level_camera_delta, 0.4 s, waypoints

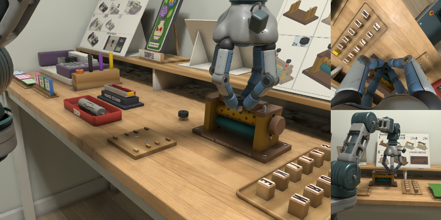R 134 147 512, 0 100 0, -64 0 76, 20, tips 0 -20 156, 20 0 156, 0 20 156, -19 0 157. Base. Camera 280, 0 32 95, 100 -1 0

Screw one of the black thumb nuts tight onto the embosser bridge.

R553485534501439501485t500513494i479500489m500480490r522500488 B500500500
